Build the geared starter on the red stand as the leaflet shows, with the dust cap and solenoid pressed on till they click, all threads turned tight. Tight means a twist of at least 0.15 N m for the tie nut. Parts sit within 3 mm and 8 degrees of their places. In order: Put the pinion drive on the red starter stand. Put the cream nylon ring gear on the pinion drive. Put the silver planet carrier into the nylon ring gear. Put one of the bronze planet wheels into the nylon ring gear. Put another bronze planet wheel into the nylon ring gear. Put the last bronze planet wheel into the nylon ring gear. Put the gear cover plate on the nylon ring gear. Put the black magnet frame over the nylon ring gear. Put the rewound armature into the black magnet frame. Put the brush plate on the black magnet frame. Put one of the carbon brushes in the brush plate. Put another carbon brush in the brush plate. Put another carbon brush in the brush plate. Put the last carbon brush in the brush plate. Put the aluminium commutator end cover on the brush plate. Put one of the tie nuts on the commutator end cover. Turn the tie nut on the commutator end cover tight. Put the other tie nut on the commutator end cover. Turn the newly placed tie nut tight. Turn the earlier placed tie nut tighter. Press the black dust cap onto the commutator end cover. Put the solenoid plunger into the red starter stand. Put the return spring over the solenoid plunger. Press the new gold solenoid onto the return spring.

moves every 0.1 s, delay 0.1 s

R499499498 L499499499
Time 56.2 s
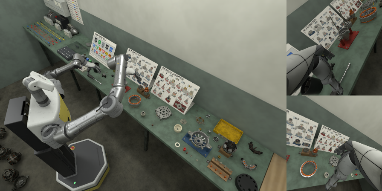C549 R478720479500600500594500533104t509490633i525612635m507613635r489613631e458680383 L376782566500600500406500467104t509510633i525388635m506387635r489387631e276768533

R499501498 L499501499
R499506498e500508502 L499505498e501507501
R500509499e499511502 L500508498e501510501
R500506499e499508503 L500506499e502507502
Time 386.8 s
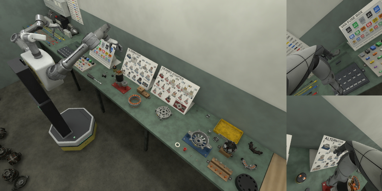C549 R432740608504599490599498517091t510499634i526608636m507604635r489544571e404665524 L262739681500600500432500426104t509510633i525388635m506387635r489387631e170733642

R494496518503481502500t499496499i500497500m500502500r500500502
R494496518503482502500e504506499
R494496519504482502500e505507500
R494497518503482502500e507510500
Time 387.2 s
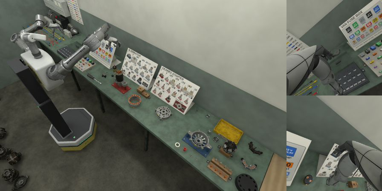C549 R429738619503600496588499547091t510498634i526605636m507605635r489544571e407668523 L262739680500600500432500426104t509510633i525388635m506387635r489387631e170733642

R495497515503484502500t500499500e507510501
R496497512503487502500
R497498509502490502500
R498499506501493501500
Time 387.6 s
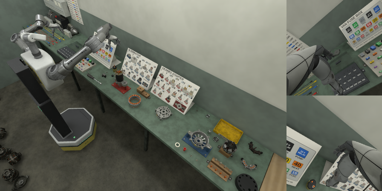C549 R427737626502600499576499565092t510497634i526605636m507605635r489544572e409671523 L262739681500600500432500426104t509510633i525388635m506387635r489387631e170733642

R499499504501495501500
hold
hold
R500499498
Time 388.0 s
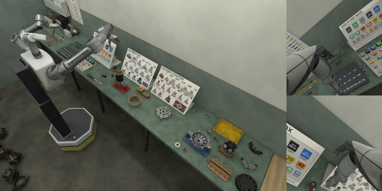C549 R426737628501600500571500571092t510497634i526605636m507605635r489544572e410673523 L262739681500600500432500426104t509510633i525388635m506387635r489387631e170733642

hold
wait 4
R500499497 B500501500
B500506500
B500512500
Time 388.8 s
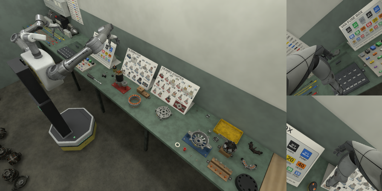C549 R426737628500600500571499570092t510497634i526605636m507605635r489544572e410673523 L261739681500600500432500426104t509510633i525388635m506387635r489387631e170733642

B500518500
B500524500
B500531500
R499499500 B500536500
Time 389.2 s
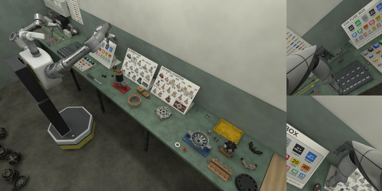C549 R420737634500600500571500570092t510497634i526605636m507605635r489544572e404673528 L255739687500600500432500426104t509510633i525388635m506387635r489387631e164733647

B500541500
B500546500
B500550500
B500555500
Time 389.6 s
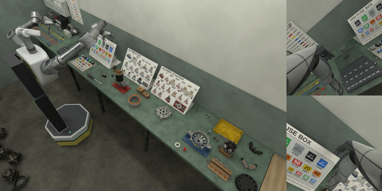C549 R406737647500600500571500570092t510497634i526605636m507605635r489544572e391673540 L241739699500600500432500426104t509510633i525388635m506387635r489387631e151733659

B501559500
B501561501
B500564501
B500566500
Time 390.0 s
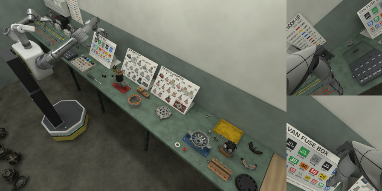C549 R386737665500600500571500571092t510497634i526605636m507605635r489544572e372673558 L221739718500600500432500426104t509510633i525388635m506387635r489387631e132733677

B500567500
B500568500
B500568500
B500568500
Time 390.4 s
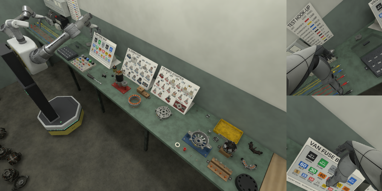C549 R364737685500600500571499571092t510497634i526605636m507605635r489544572e351673578 L199739738500600500432500426104t509510633i525388635m506387635r489387631e110733696

B500566500
B500566500
B500563501
B500560500
